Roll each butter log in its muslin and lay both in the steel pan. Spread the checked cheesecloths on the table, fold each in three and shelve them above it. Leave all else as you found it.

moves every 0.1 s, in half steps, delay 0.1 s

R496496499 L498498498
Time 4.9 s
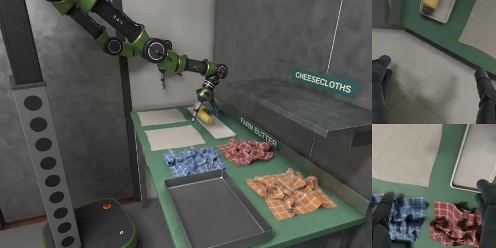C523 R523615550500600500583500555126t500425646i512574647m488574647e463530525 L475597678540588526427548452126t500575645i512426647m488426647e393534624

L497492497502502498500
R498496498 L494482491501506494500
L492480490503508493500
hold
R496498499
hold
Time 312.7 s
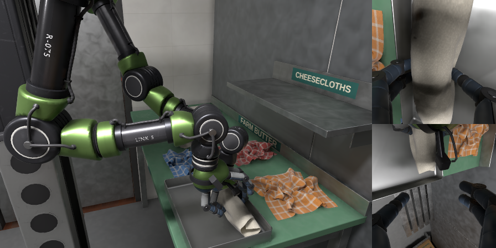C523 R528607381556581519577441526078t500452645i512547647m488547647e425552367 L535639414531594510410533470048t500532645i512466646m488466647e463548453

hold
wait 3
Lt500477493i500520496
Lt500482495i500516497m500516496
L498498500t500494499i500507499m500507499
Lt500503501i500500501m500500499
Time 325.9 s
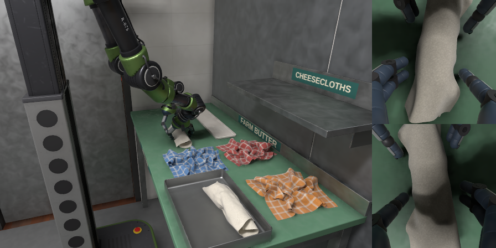C523 R492640547498586551596488524079t500451645i512548647m488548647e461544467 L484640569529586457408512462079t500549646i512452647m488452647e421549557

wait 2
Rt500504500i500495500m500496500 Lm500501500
Lt500494500i500504500m500505500
Rt500501500i500499500m500500499 Lt500498500i500503500m500503500
Rt500506500i500496500m500496500 Lt500495500i500504500m500504500
Rt500501500i500499500m500498500 Lt500488498i500510499m500510499
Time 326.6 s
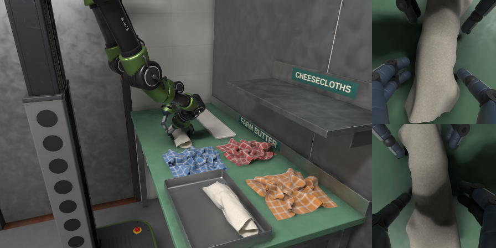C523 R491640547498586551596488524074t500454646i512545647m488546647e461544467 L484640568529586457408512462073t500546646i512455647m488455647e421549557

Rt500505500i500496500m500496500 Lt500497500i500502500m500503500
Ri500497500m500497500 Lt500492499i500507500m500508500
Rt500505500i500496500m500497500 Lt500502500i500501500m500500501
Rt500512498i500491499m500491499 Lt500501500
Rt500503500i500498500m500498500 Lm500498500
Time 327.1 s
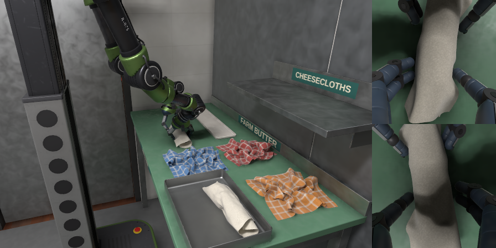C523 R491640547498586551596488524063t500461646i512540647m488541647e461544467 L484640568529586457408512462059t500538645i512461647m488462647e421549557

Rt500508499i500493499m500493499 Lt500497500i500502500m500503500
Rt500501500i500499500m500499500 Lt500488498i500509499m500509498
Rt500505500i500496500m500496500 Lt500497500i500503500m500503500
Rt500506500i500495500m500495500 Lt500495500i500505500m500505500
Rt500511498i500491499m500491499 Lt500488498i500510499m500510499
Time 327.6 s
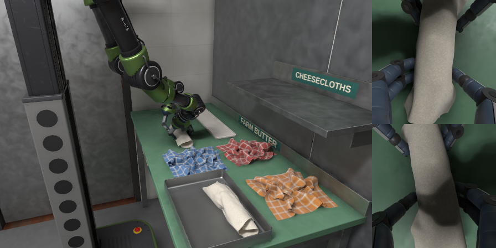C523 R491640547498586551596488524051t500467645i512535646m488536646e461544467 L484640568529586457408512462051t500534645i512465646m488466646e421549557

Rt500518495i500486497m500485497 Lt500480495i500516497m500516497
Rt500520494i500484497m500484497 Lt500480495i500517497m500516497
hold
Rm500483497
Lm500517496
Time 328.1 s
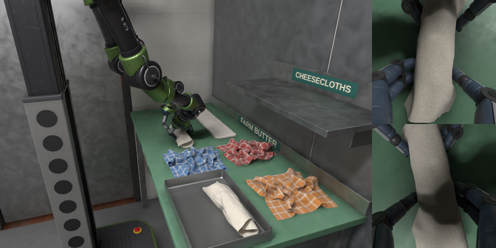C523 R491640547498586552596487524049t500469644i512534646m488536646e461544467 L484640569529585457408512462048t500532645i512466646m488467647e421549557

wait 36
R500488498500502498500 L500488498502500498500
R499474496501504494500 L498472498503496493500
R497454497504508489500 L497454497504494489500
R494438493505510485500 L494438493505490485500
R494428483506512482500 L494428483506490482500
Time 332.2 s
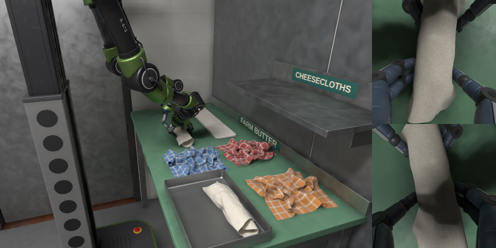C523 R492636547501586552596485523049t500469644i512534646m488536647e458546464 L484637569532585458409515461048t500532645i512466646m488467647e417550554

R495424470506512482500 L493424471506488482500
R497428458508512482500 L497428458506488482500
R499436451506514482500 L497438449504486483500
R498454445507512484500 L498456445503488485500
R499470443505512487500 L499470441501490487500
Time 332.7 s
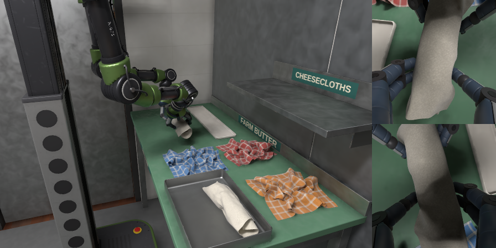C523 R491622541516582555595472515049t500469644i512534646m488536647e445550449 L484622563545582465415528456048t500532645i512466647m488466647e403551544

R501484438504508491500 L500484436502494489500
R502490436 L501490432
R502494428502504498500 L502494426499496496500
R505496423502504498500 L502494420
R506498417 L504496415
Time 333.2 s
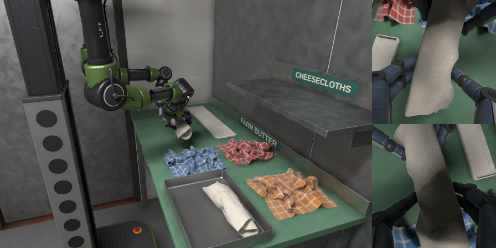C523 R491617528523580556593466511049t500469644i512534646m488537647e436551438 L484618549552580469418535454048t500531645i512466647m488467647e393551540

R505498415502504498500 L503496411500496498500
R503498411502506498500 L502496409
R503498411 L500496410499496496500
R503498411 L501498412
R503498413502504498500 L501498412
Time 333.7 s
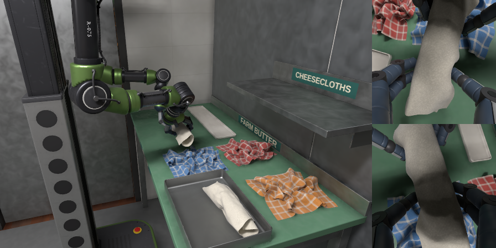C523 R493617509524579556593464510049t500469644i512534646m488537647e426550431 L486617531553579470419536453048t500532645i512466647m488467647e387550541

R502500416 L501498414
R502500418 L500498416
R500502420 L498500418498498498500
R499502420 L498502418
R498504418 L496502419
